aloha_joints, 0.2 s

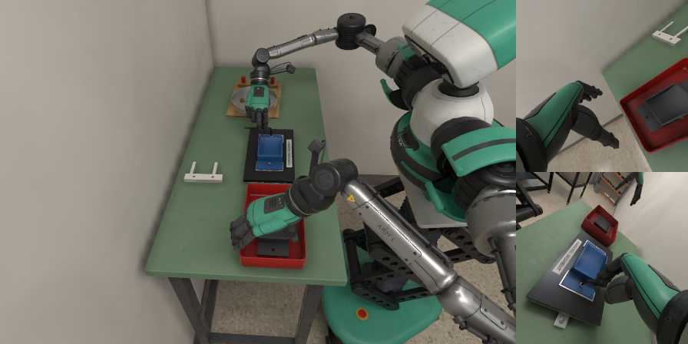R joints 111 63 -108 92 137 -65 -72, 499 -214 76, -1 11 -99, 3 99 11, 0, tips 15 38 124, 24 53 125, 5 54 125, -10 43 56, -22 42 51. L joints 95 83 -69 129 73 -77 46, 464 279 169, 0 0 -100, -100 1 0, 96, tips 15 10 124, 21 -102 125, 4 -104 125, -12 -104 121, -28 -102 104. Torso joints 212. Base. Camera 448 622 695, 6 -70 -71, -100 -7 -2
[1.660, 1.447, -1.207, 2.250, 1.281, -1.349, 0.808, 1.00, 0.015, 0.010, 0.124, 0.021, -0.102, 0.125, 0.004, -0.104, 0.125, -0.012, -0.104, 0.121, -0.028, -0.102, 0.104, 1.929, 1.099, -1.877, 1.611, 2.385, -1.130, -1.264, 0.00, 0.015, 0.038, 0.124, 0.024, 0.053, 0.125, 0.005, 0.054, 0.125, -0.010, 0.043, 0.056, -0.022, 0.042, 0.051, 0.212, 0.000, 0.000, 0.000]

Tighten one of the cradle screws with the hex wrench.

[1.660, 1.447, -1.206, 2.251, 1.280, -1.349, 0.808, 1.00, 0.015, 0.011, 0.124, 0.021, -0.103, 0.126, 0.004, -0.103, 0.126, -0.012, -0.104, 0.121, -0.028, -0.103, 0.103, 1.960, 1.206, -1.899, 1.743, 2.277, -0.969, -1.026, 0.00, 0.017, 0.054, 0.118, 0.022, 0.044, 0.122, 0.005, 0.046, 0.121, -0.010, 0.043, 0.056, -0.022, 0.042, 0.052, 0.212, 0.000, 0.000, 0.000]
